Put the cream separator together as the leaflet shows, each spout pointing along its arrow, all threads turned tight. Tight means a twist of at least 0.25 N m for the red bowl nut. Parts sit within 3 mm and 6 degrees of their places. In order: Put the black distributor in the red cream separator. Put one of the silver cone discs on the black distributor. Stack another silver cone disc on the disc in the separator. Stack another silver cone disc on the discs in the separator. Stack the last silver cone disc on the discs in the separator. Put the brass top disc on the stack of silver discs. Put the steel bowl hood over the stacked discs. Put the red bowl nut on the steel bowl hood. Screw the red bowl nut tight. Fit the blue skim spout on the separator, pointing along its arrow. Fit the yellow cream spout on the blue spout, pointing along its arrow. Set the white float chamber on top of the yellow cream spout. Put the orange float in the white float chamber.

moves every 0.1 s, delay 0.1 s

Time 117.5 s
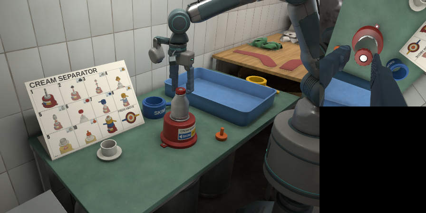C529 R516607477500600500411500546050e608515476

R502499488500438500500
R504498489500438499500
R507498490500438499500
R508498491500437500500
R510499493500437500500
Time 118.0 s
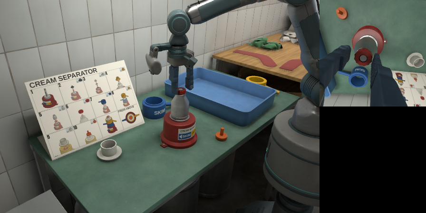C529 R516607471500600501418501443050e608515474

R511498495500438500500
R513499497500438499500
R513499499500438499500
R513499502500438499500
R512498504500438500500
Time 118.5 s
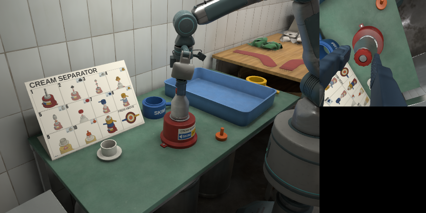C529 R521608469500600501512501401050e612512473

R511499507500438500500
R510498509500438500500
R508499510501438499500
R505498511501438499500
R503499511501437499500
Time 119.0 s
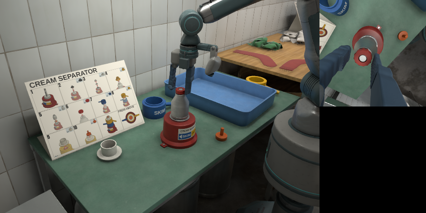C529 R526607472499600500593501463050e616510474

R500498512500437500500
R498499511500438500500
R496499510501438500500
R494499508501438500500
R492498506501442500460
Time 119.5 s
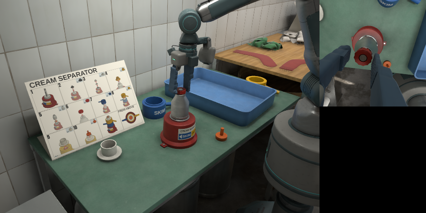C529 R525608478500600500576500565050e615511476

R495498503500462500460
R498498500500484500460
R501498500500497500461
hold
R502498500
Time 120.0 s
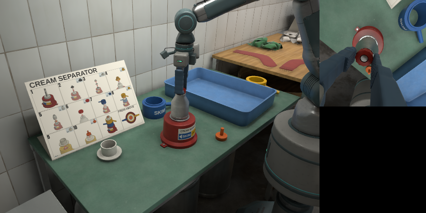C529 R522608479500600500529499596038e613512476

hold
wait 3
R505498498500523501500
R508498496500545501500
R509499494500558501500
R508499492499558500500
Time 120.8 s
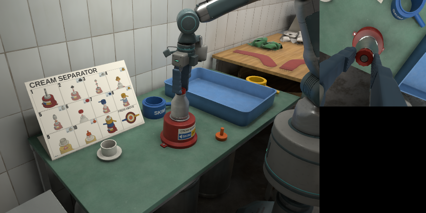C529 R524608478499600501564500577038e614511476

R506499491499558500500
R504499491498558500500
R502499490498559501500
R500499491499559501500
R498499491499558502500
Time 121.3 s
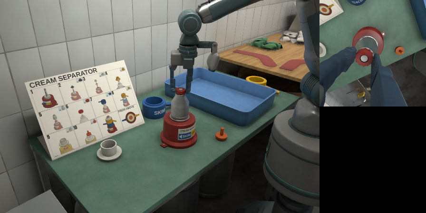C529 R525608474501600501599500486038e615511475

R497499492499558502500
R495499493499559502500
R494499495500559502500
R493499497500559502500
R492499498500558502500
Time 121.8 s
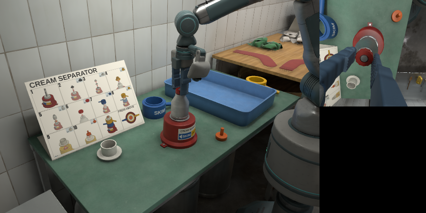C529 R523608470501600501540500408038e613512474

R492498501500558502500
R492498502500559501500
R493498504500559501500
R494498506500559501500
R496498507500559501500
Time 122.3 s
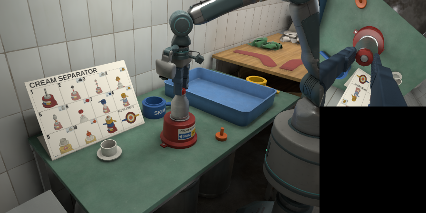C529 R518608471501600500443500418038e609514474

R497498509501559501500
R499498509501558501500
R501498510500558501500
R503498510500558501500
R505498510500559501500
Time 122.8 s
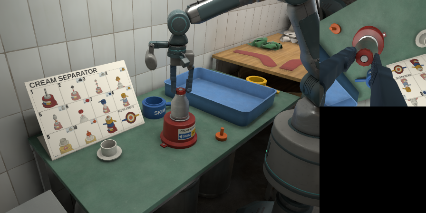C529 R516608475500600500400500505038e607515475

R507498509501559500500
R508498508500559500500
R510498506500558500500
R510498505500554500500
R508498503500536500500
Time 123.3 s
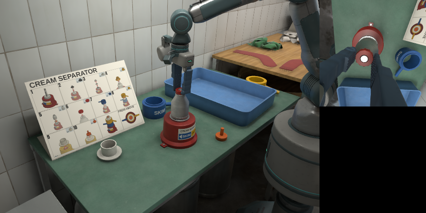C529 R519608479499600500452499588038e610513476

hold
hold
R502498500500500499500
hold
hold
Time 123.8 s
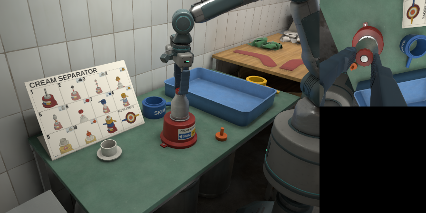C529 R520608479500600501473499596038e611513476

R502498500500499500512
hold
hold
hold
hold
hold
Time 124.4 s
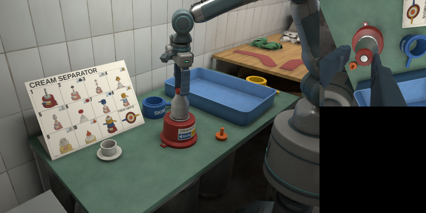C529 R520608479500600501472499596050e611513476

R501499500500498500500
R500499502500494500500
R497499501500480500500
R494499498500461500500
R493499495500446500500
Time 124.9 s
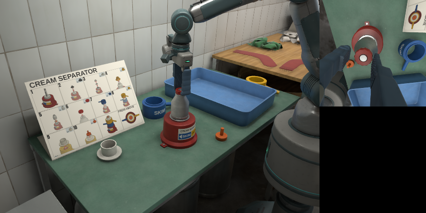C529 R519608479500600501455499590050e610513477

R493498492500440500500
R495498491500439500500
R497498490500440499500
R500499489500440499500
R502499489500439500500
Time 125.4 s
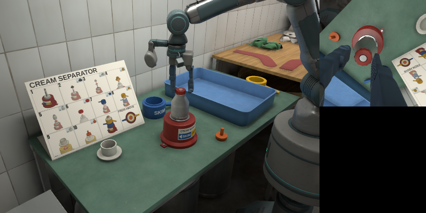C529 R515608475500600501400500508050e607515475

R505499489500439500500
R507498490500440500500
R508499491500440500500
R510499493500440500500
R512498496500440499500
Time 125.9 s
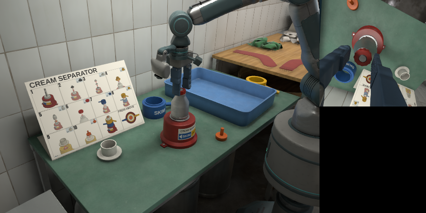C529 R518608470500600501444500417050e608514473

R512498498500440499500
R512499500500439499500
R513499502500439500500
R512498504500439500500
R512498507500440499500
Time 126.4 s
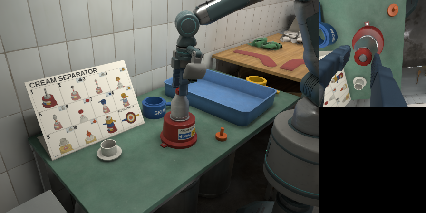C529 R523608469499600501544501410050e613512473

R509499508501440499500
R507499510501440500500
R505499510500439500500
R504498512500439499500
R501498512501440499500
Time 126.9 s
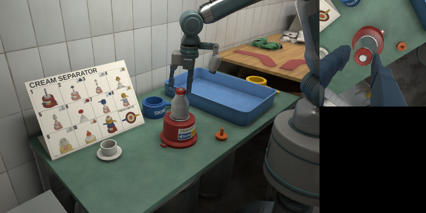C529 R526608474500600500600500494050e616510475

R498498511501440500500
R496499509501440500500
R494499508500439500500
R494499505500452500460
R497498502500474500460
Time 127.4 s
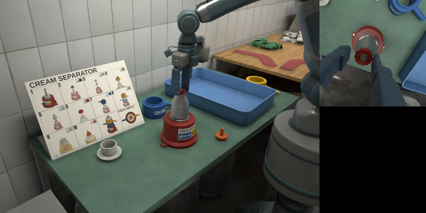C529 R524608479500600500550500586048e614511476

R500498500501493500460
R502498500501500500490
R502498500500501500490
R502498500500500500490
hold
hold
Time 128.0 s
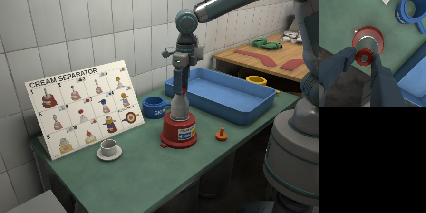C529 R523608479500600501545500589038e613512476

hold
R505498498500523500500
R507498495500545501500
R508498493500558501500
R506498491499558501500
R504498491498559501500
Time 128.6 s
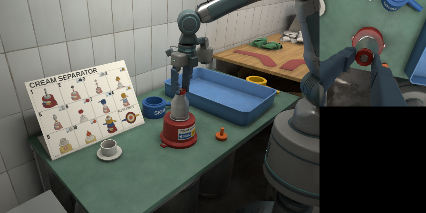C529 R525608477500600502582499557038e615511476

R502498490498559501500
R500498490499559501500
R499498491499558502500
R497498492499558502500
R495498493500559502500
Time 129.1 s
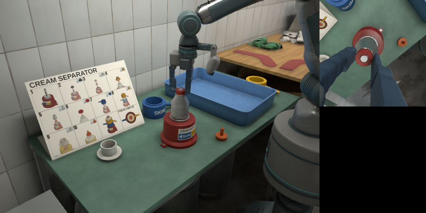C529 R525608472501600501592500460038e614511474

R494498495500559502500
R493498496500559502500
R492498498500559502500
R492498500500559501500
R492498502500559501500
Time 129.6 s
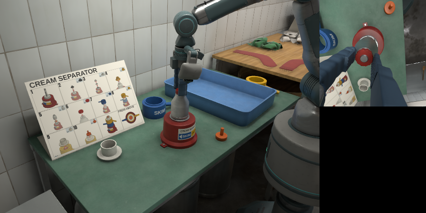C529 R521608470500600500514500401038e611513473

R493498504500557501500
R495498504501546501500
R497498504501533501500
R502499500500493500500
hold
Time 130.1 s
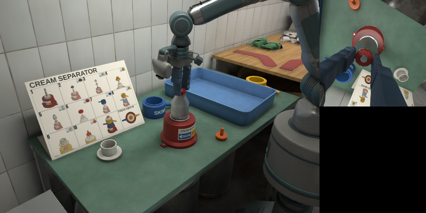C529 R518608471500600500435500424039e609514474

hold
hold
hold
R502499500500500500514
hold
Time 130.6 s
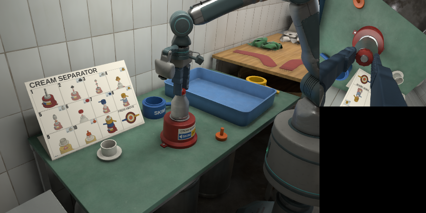C529 R518608470500600500448500415038e609514474

hold
hold
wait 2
R501496499
R501493499
R500483499
